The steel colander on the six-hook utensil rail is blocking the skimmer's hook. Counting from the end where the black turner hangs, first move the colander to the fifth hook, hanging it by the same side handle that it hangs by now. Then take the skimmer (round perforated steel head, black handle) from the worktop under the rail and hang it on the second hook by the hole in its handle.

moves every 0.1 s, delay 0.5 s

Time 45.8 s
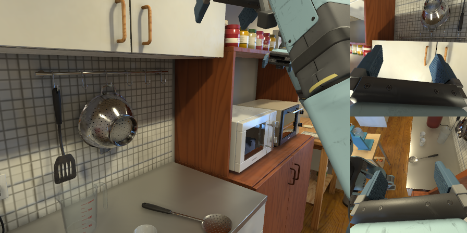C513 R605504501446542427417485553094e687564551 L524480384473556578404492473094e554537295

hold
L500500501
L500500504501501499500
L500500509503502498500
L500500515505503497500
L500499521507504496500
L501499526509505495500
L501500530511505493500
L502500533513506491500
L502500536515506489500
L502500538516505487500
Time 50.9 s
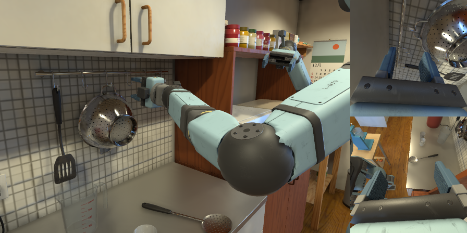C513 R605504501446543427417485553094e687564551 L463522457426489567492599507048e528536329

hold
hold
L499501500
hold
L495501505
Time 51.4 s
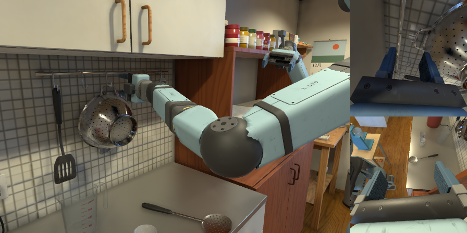C513 R605504501446542427417485553094e687564551 L452520468426489567492599507048e524537344

L487502513
L479503521
L473504526
L473502525
L479499520
L484497515
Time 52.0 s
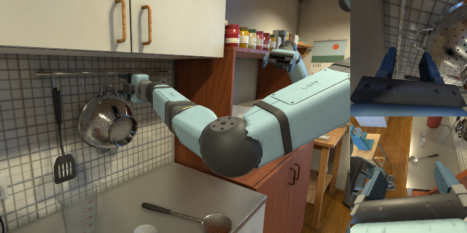C513 R605504501446542427417485553094e687564551 L451520468426489567492599507048e523537346

L487496512
L492497509
L498499506
L504500505
L507500506
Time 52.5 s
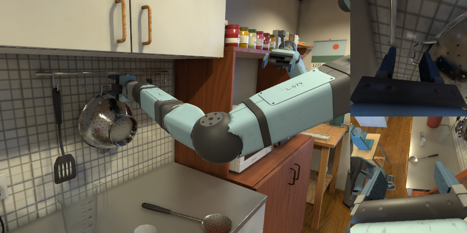C513 R605504501446542427417485553094e687564551 L438521481426489567492599507048e521538363

L508500508
L507500508
L503500507497500499486
L498502507490500496500
L495504506486499493474
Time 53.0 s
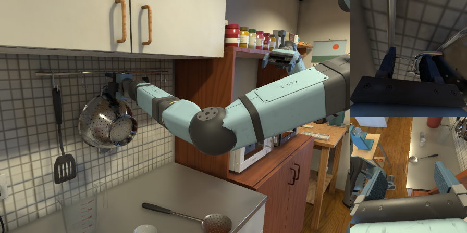C513 R605504501446542427417485553094e687564551 L435520485426489567492599507048e521537369

L495504504485499493500
L497504502487499494494
L498503501
hold
hold
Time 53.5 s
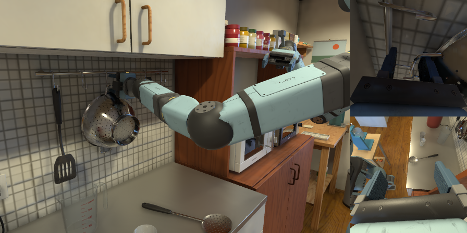C513 R605504501446543427417485553094e687564551 L437521489426496567495600500034e518532370

hold
L501499500500500500484
hold
hold
L500499500
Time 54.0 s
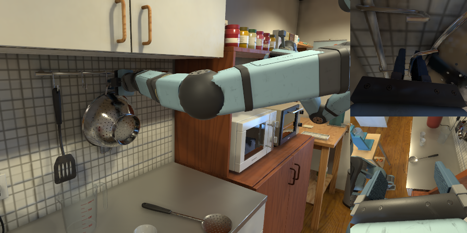C513 R605504501446542427417485553094e687564551 L435523491425513565503599483016e515518371

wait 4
L501498500
hold
hold
hold
L501497500
L501495500502500499500
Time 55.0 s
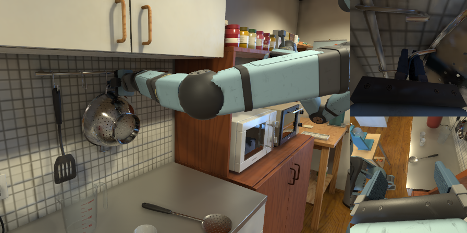C513 R605504501446542427417485553094e687564551 L435523491425513565503599483008e515518371

L502491500504500498500
L503489498505500497500
L505489496505500498500
L506491494505501499500
L509494492505501502500e502507487
L511496490505500504500
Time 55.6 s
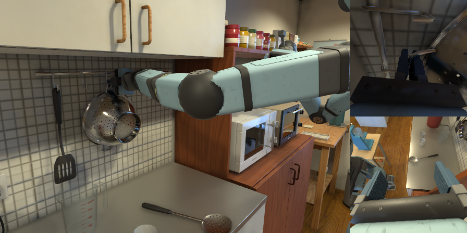C513 R605504501446542427417485553094e687564551 L436522491425513565504599485008e515518371

L515496487505500506500
L519496485506500507500
L519496485507500507500
L518498488506500507500
L519499493505500506500
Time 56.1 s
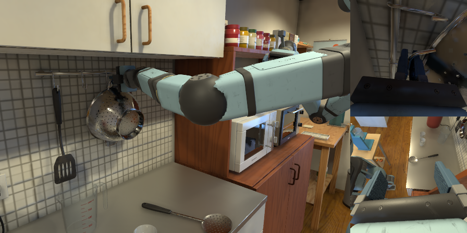C513 R604504501446542427417485553094e687564551 L439518488426507567505600495008e515520366

L522498500505500505500
L526498511
L530499520501500501500e502507512
L533499529e501506521
L534500536501500500500e502508528
